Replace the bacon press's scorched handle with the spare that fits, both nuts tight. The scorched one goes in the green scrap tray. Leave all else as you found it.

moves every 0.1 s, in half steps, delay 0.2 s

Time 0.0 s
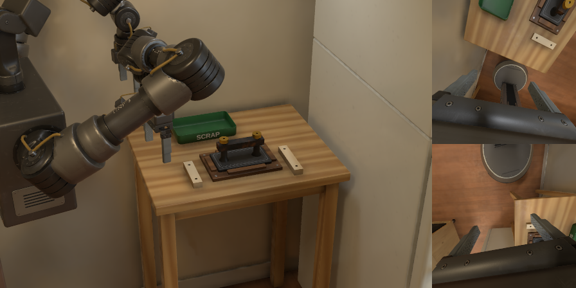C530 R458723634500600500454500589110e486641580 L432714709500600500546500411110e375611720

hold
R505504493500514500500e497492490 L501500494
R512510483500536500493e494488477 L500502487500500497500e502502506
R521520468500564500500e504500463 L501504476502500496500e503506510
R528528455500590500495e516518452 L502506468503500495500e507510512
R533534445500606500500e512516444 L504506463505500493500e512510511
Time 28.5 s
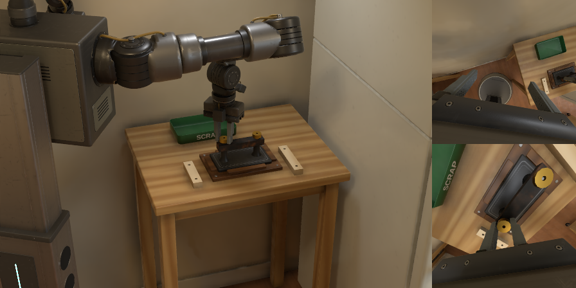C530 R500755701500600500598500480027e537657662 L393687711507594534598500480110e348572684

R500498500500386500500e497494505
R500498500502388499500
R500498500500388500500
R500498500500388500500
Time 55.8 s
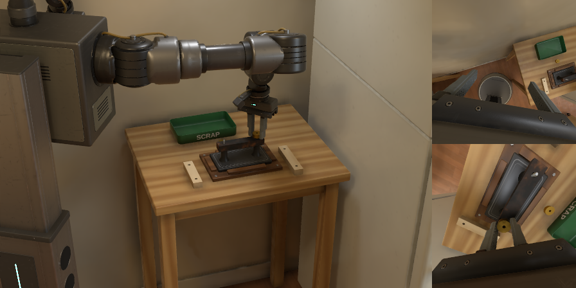C530 R524755709499600500405500532027e539664655 L393687711507594534598500480110e347573685

R500500500500386500500
R500500500500386500500
R500500500500386500500
R500500500500386500500
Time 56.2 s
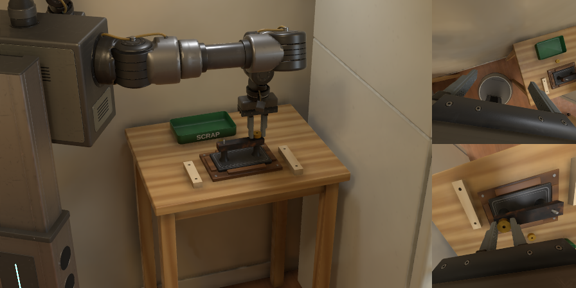C530 R524755709500600499411500454027e539663655 L393687711507594534598500480110e347573685

R500500500500386500500e500492503
R500500500500388500500
R500500500500386500500
R499500498500386500500e502490503
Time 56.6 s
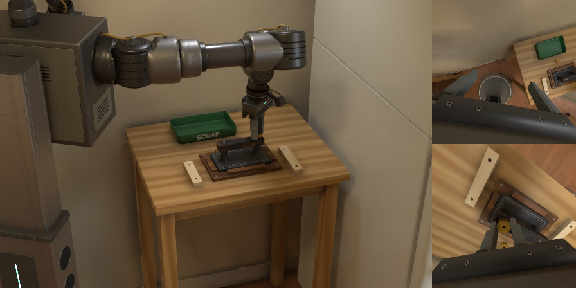C530 R524755709500600500471500404027e539662656 L393687711507594534598500480110e347573685

R499500498500386500500
R499500498500386500500
R499500498500386500500
R499500498500388500500
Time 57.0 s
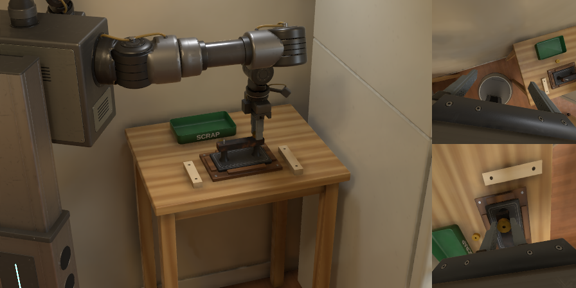C530 R524755709501600500550500413027e539660656 L393687712507594534598500480110e347573685

R499500498500388500500e498492501
R499500498500386500500
R499500498500386500500
R499500498500388500500
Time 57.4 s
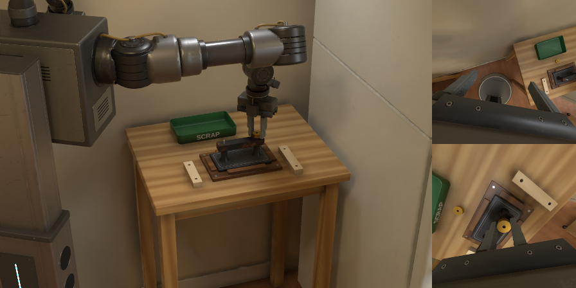C530 R524755709500600500599500485027e539659656 L393687712507594534598500480110e347572685

R499500498500386500500e497492502
R500500500500386500500 Le499500498
R500500500500386500500
R500500500499384498500
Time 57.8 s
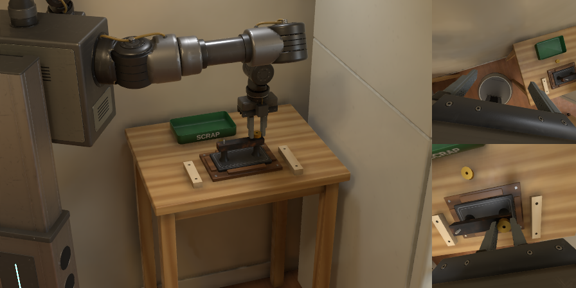C530 R524755709500600501585500553027e539657656 L393687711507594534598500480110e347573685

R500500500500386500500
R500500500500390500500
R502500499500404500500
R502500499500426500500
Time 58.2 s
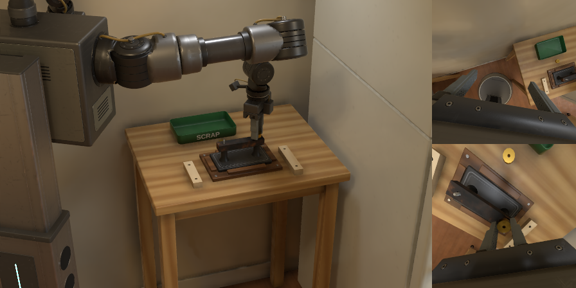C530 R524755709500600500512500599027e539656657 L393687711507594534598500480110e347573685

R500500500500456500500
hold
hold
hold
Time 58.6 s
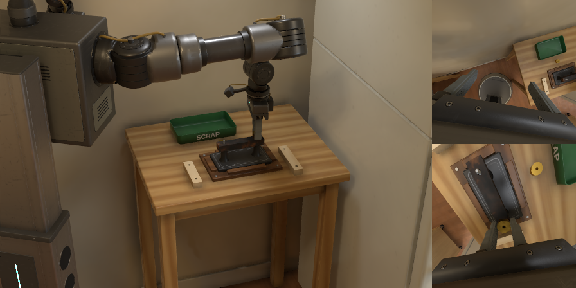C530 R524755709499600500486500599027e539656657 L393687711507594534598500480110e347573685

R500500500500528500510e500496500
R500500500500556500508
R500500500500586500500
R502500499500602500500
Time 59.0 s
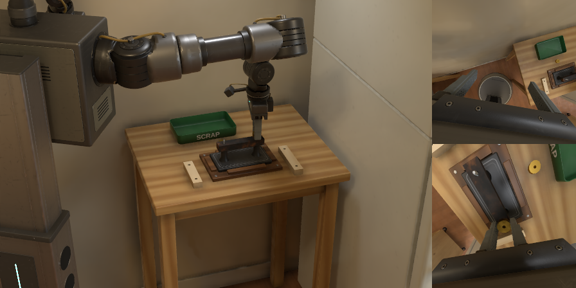C530 R524755709500600500512500599036e539656657 L393687711507594534598500480110e347573685

R500500500500610500500
R499500498500612500500e500502500 Le502500499
R500500500500614500500
R498498501500614500500
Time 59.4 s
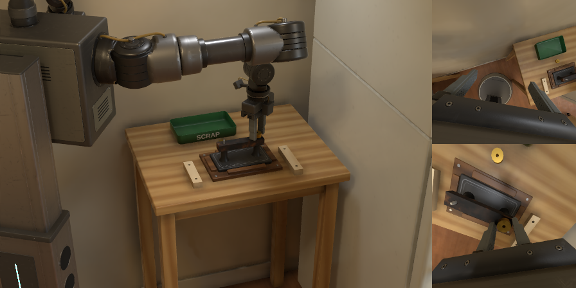C530 R525755708500600500572500570035e539657656 L394687711507594534598500480110e347573685

R500500500499612498500
R500500500500614500500
R500500500500614500500
R499500498500614500500e500502500 Le500500500
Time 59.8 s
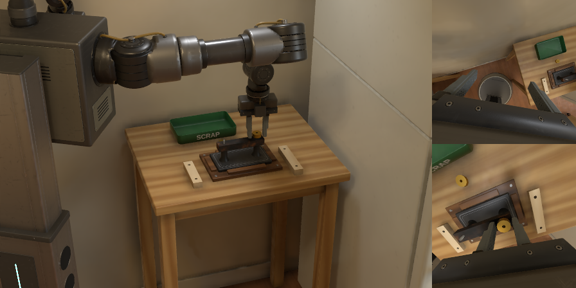C530 R524755709500600500600500497035e539659656 L393687711507594534598500480110e347573685

R500500500500612500500
R498498501500612500500
R500500500500614500500
R500500500500614500500
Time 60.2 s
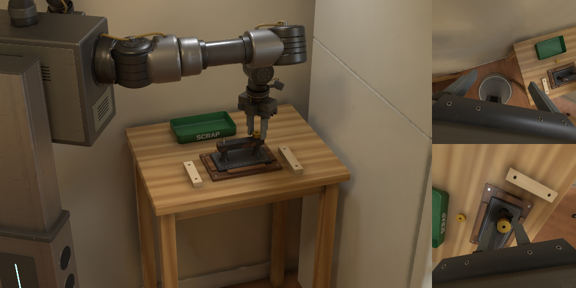C530 R524755709500600500559500419035e539660656 L393687711507594534598500480110e347573685

R500500500500614500500e501502502
R499500498500614500500
R499498498500612500500
R499500498500612500500
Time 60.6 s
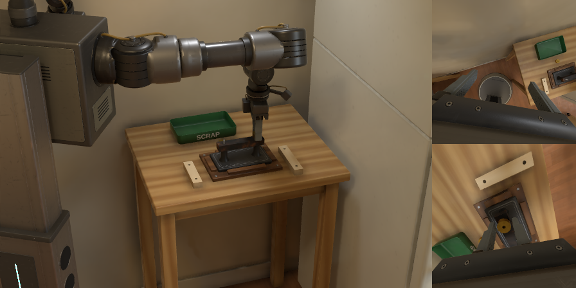C530 R524755709500600500482500402035e539661655 L393687711507594534598500480110e347573685

R500500500500612500500
R500500500498612501500e500502503
R500500500498614501500
R498500501500612500500
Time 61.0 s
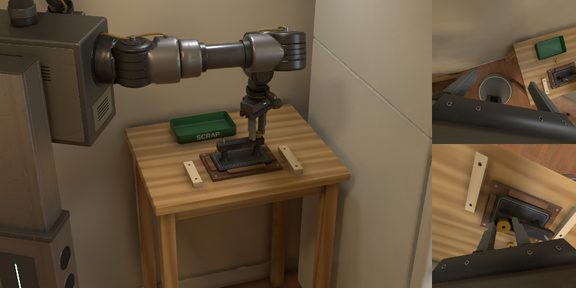C530 R525755708500600500417499444035e539663655 L394686711507594534598500480110e347572685

R499500498500614500500
R500498500500614500500
R500500500500614500500e500500497
R500500500500610500500
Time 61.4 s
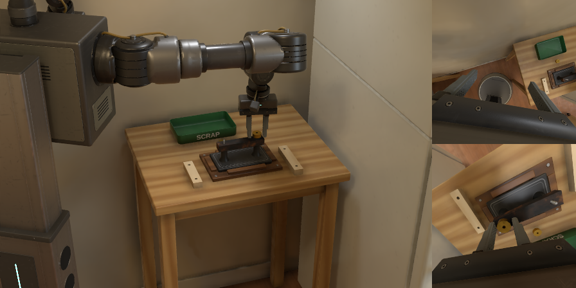C530 R524755708499600500402500522035e539664654 L393687711507594534598500480110e348572685

R498500501500596500500
R498500501500572500485
R500500500500516500500
R500498500500462500500
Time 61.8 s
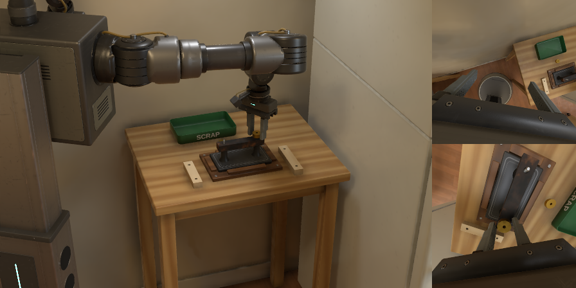C530 R524755709499600500430500571035e539665654 L393687711507594534598500480110e348572685

R500498500500420500500
R500498500500396500500e500490500
R500498500500388500500
R500498500500388500500
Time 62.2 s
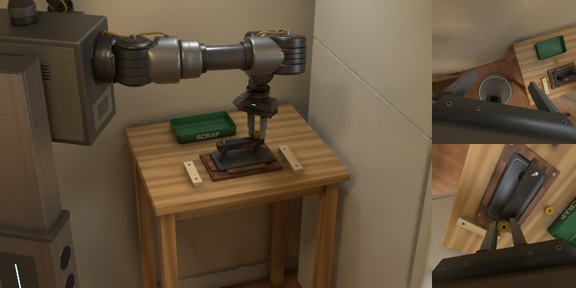C530 R524755709499600500403500523027e539664655 L393687711507594534598500480110e348572685

R500498500500386500500
R500498500500386500500e500490503
R500498500500386500500
R500498500500386500500
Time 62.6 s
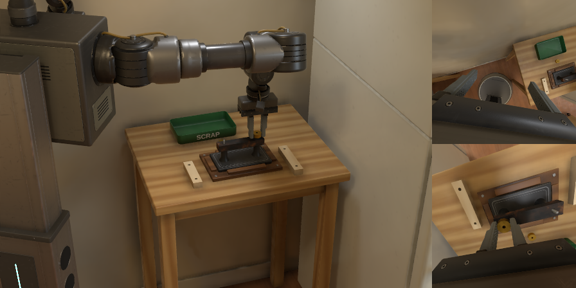C530 R524755709500600500411500454027e539663655 L393687711507594534598500480110e348572685

R500498500500388500500
R500498500500386500500e500492503
R500498500500386500500
R500498500500388500500
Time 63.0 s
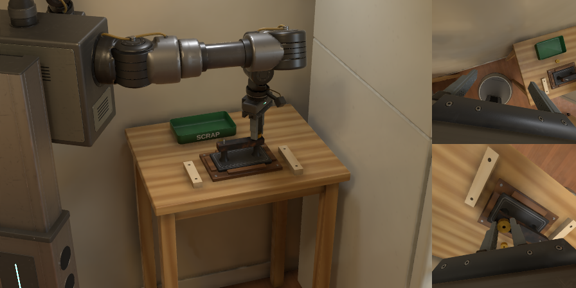C530 R524755709500600499472500404027e539662656 L394687711507594534598500480110e347573685

R500498500500386500500e498488501
R500498500500386500500
R500498500500386500500
R500498500500386500500
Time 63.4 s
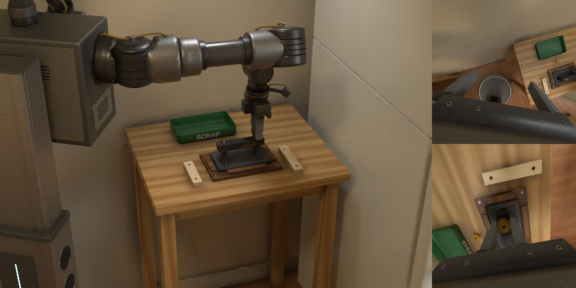C530 R524755709500600500558499418027e539660656 L393687711507594534598500480110e348572685

R500498500500386500500
R500498500500386500500
R500498500500386500500e498488501
R500498500500388500500
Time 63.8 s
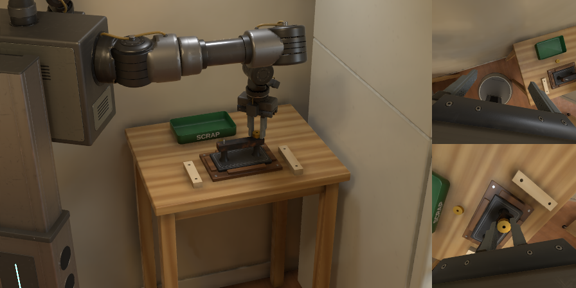C530 R524755709500600500597500476027e539659656 L393687711507594534598500480110e348572685

R500498500500386500500
R500498500500386500500
R500498500500386500500
R500498500500388500500e498488504
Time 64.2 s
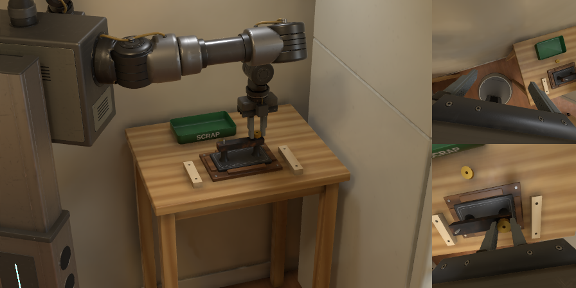C530 R524755709500600500584500554027e539658656 L393687712507594534598500480110e347573685

R500498500500388500500
R500498500500390500500
R500498500500404500500
R500498500500424500500
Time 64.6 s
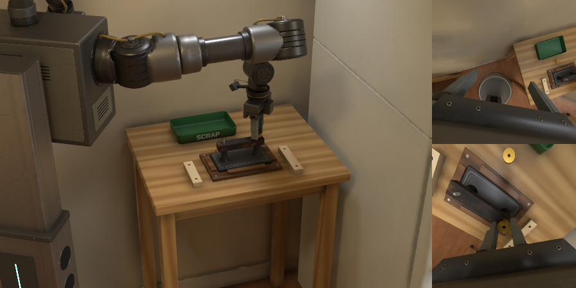C530 R524755709500600501522500598027e539656657 L393687712507594534598500480110e348572685

R500498500500456500500
hold
hold
hold
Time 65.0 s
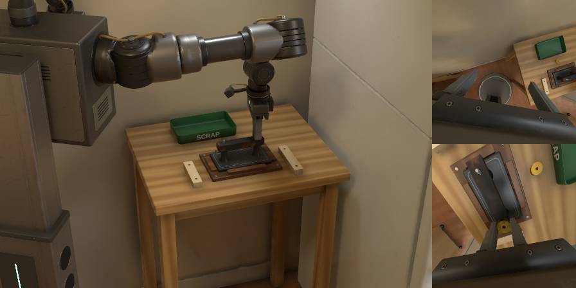C530 R524755709500600500486500599027e539656657 L393687712507594534598500480110e348572685

hold
R500498500500526500510
R500498500500556500509e498500501
R499500498500586500500
R499500498500602500500
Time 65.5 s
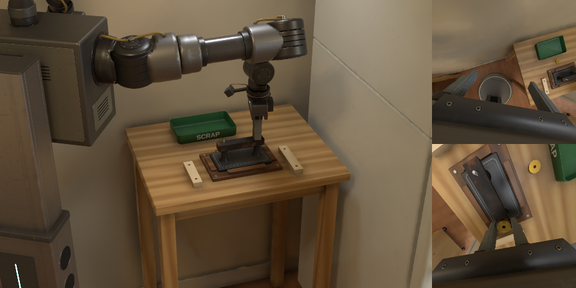C530 R525754709500600500512500599036e539656657 L393687711507594534598500480110e347573685

R499500498500612500500
R500500500500612500500e498502501
R500500500500612500500
R500498500500614500500
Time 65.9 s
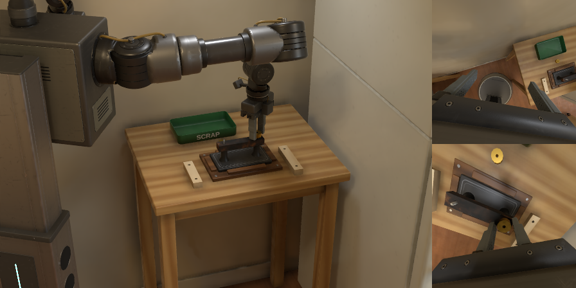C530 R524755708500600500572500570036e539657656 L393687711507594534598500480110e347573685

R499500498500612500500
R499500498500612500500
R500500500500614500500
R500500500500614500500e500500500
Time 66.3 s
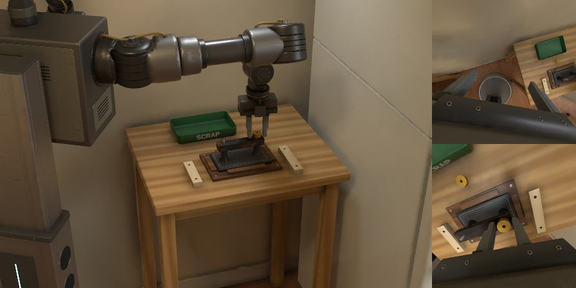C530 R524754708500600500599500486036e539659656 L393687711507594534598500480110e347572685

R500500500500612500500
R498498501500614500500
R500500500500612500500
R500500500500614500500
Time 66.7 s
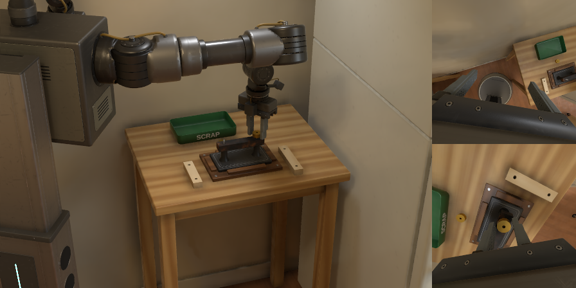C530 R524754709500600500559500419036e539660656 L393687712507594534598500480110e348572685

R500500500500614500500
R499500498500614500500e501500502
R500500500500612500500
R498498501500612500500
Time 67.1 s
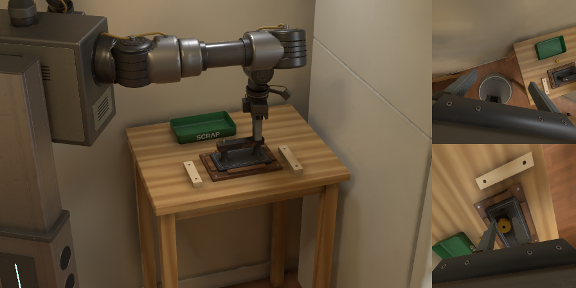C530 R524755708500600500492500400036e539661655 L393687711507594534598500480110e348572685

R499500498500614500500
R500500500500616500500
R500500500500614500500
R500498500500612500500e500500497
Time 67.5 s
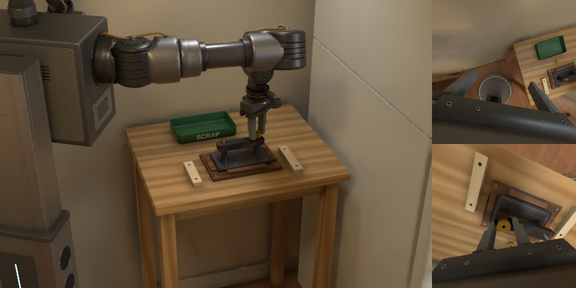C530 R524755709500600500423500437036e539663655 L393687711507594534598500480110e348572685

R499498498500612500500
R500498500501614502500
R500500500500614500500
R500500500500610500500
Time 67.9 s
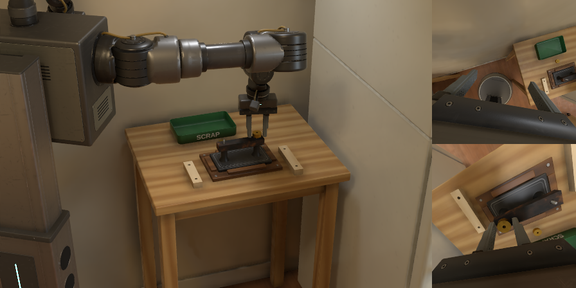C530 R524754708500600500401500512036e539663654 L393687712507594534598500480110e348572685

R498500501500594500500e500500500
R500500500500572500485
R498500501500516500500
R499500498500462500500
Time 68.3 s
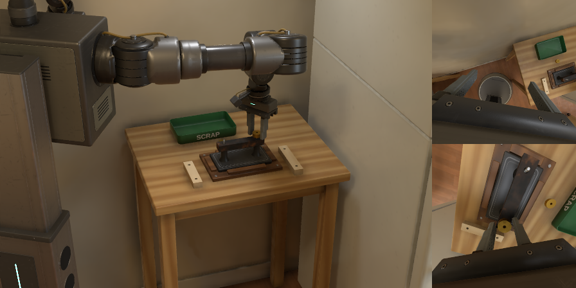C530 R525754709500600500430500571032e539664654 L393687711507594534598500480110e348572685

R499500498500420500500
R499500498500396500500
R499500498500388500493e500490500
R499500498500386500504
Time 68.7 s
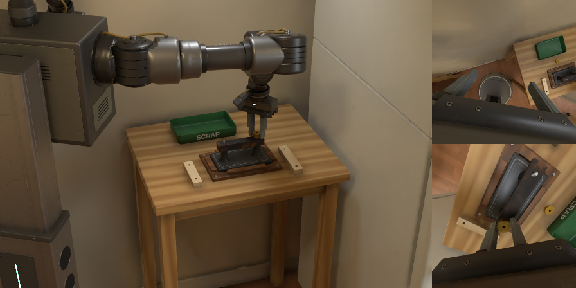C530 R524754709500600500405500532027e539664654 L393687712507594534598500480110e348572685

R499500498500388500500
R499500498500386500500
R499500498500386500500
R499500498500386500500e501490507
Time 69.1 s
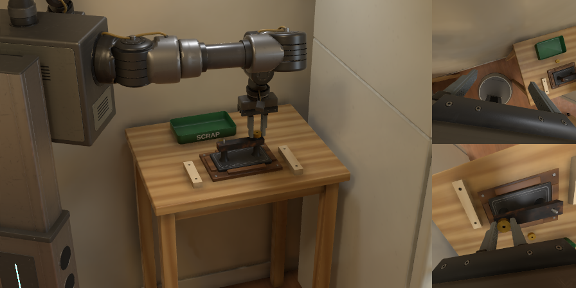C530 R524754709500600500411500454027e539663655 L393687712507594534598500480110e348572685

R500500500500386500500
R500500500500386500500
R500500500500386500500
R500500500500386500500
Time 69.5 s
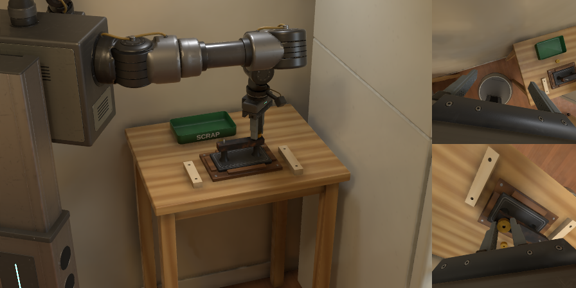C530 R524754709500600500482500402027e539661655 L393687711507594534598500480110e347573685

R500500500500388500500e501490504
R500500500500388500500
R500500500500386500500
R500500500500386500500
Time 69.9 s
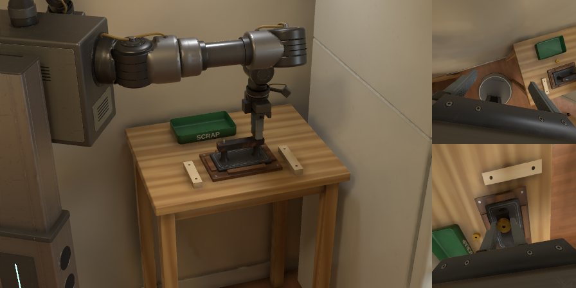C530 R524754709500600500550500413027e539660656 L393687711507594534598500480110e347573685

R500500500500386500500
R500500500500388500500e500492503
R500500500500386500500
R500500500500386500500
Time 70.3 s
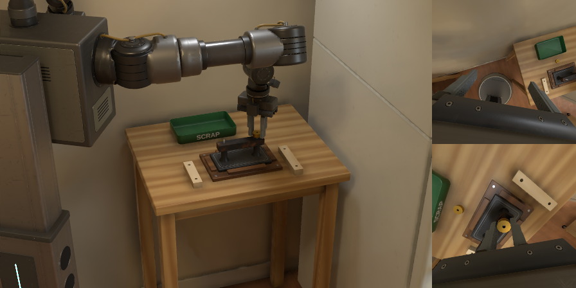C530 R524754709500600500599500486027e539659656 L393686711507594534598500480110e347573685

R500500500500388500500e501488502
R500500500500388500500
R500500500500388500500
R500500500500386500500
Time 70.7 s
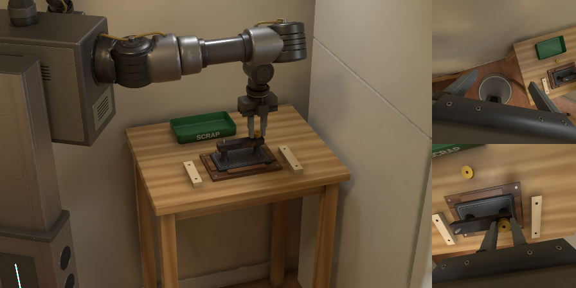C530 R524754709500600500585500553027e539657657 L393686711507594534598500480110e348572685

R500500500500386500500
R500500500500388500500e498490504
R500500500500404500500
R500500500500426500500
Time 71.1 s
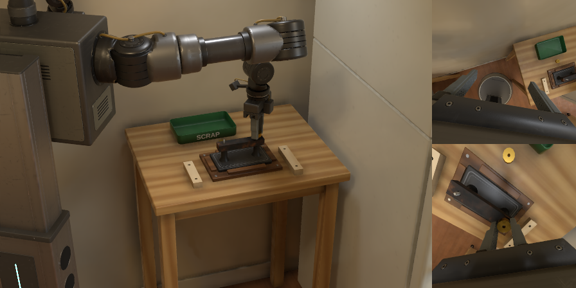C530 R524754709500600500512500599027e539656657 L393687711507594534598500480110e348572685

R500500500500456500500
hold
hold
hold
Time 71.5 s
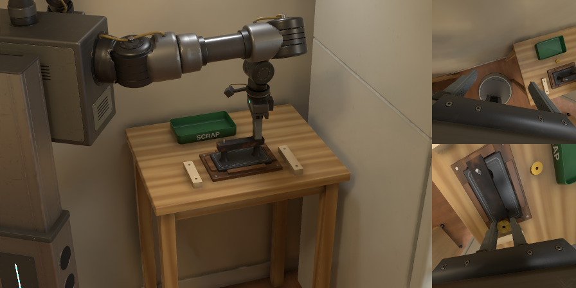C530 R524754709500600500486500599027e539655657 L393687711507594534598500480110e348572685

R500500500500528500510
R500500500500558500508
R500500500500586500500
R499500498500604500500e500506497
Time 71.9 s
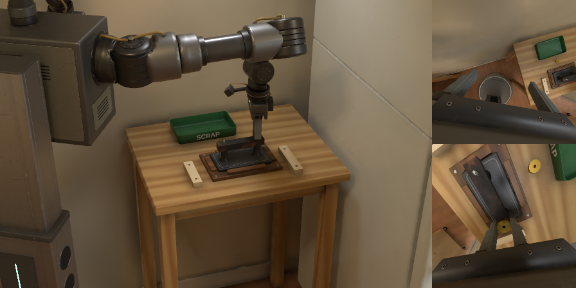C530 R525754709500600500512500599035e539656657 L393687711507594534598500480110e348572685

R499500498500612500500
R498498501500614500500
R500498500500614500500e500504497
R500500500500616500500
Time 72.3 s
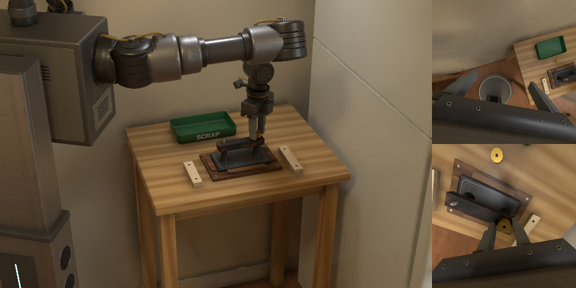C530 R524754709500600500579500561035e539657656 L393687711507594534598500480110e348572685

R500500500502614499500
R500500500500614500500
R499500498500616500500e499502498
R499500498500616500500
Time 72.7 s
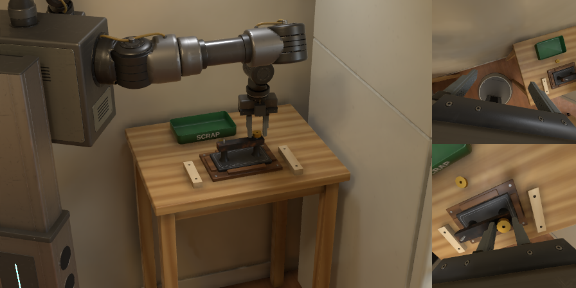C530 R525754709500600500600500494035e539659656 L393687711507594534598500480110e347573685

R498500501500614500500
R500500500500616500500
R500498500500616500500
R500500500500614500500e501502502
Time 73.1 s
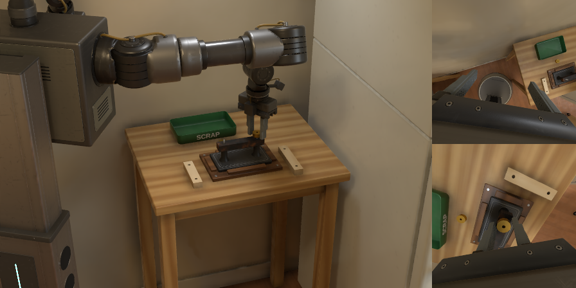C530 R524754708500600500556500417035e539660656 L393687712507594534598500480110e347573685

R500500500500616500500
R500500500500614500500
R499500498500614500500
R500500500500612500500
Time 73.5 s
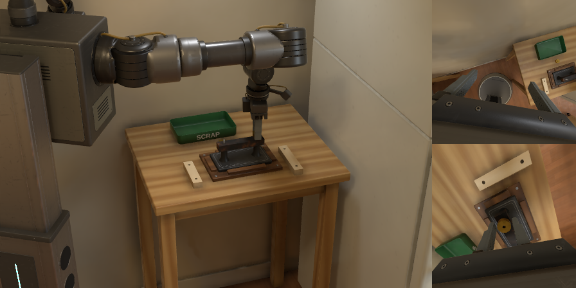C530 R525754708500600500477500403035e539661655 L393687712507594534598500480110e348572685

R500500500500596500500e501500504
R500498500500570500485
R497498500500516500500
R497500500498462501500
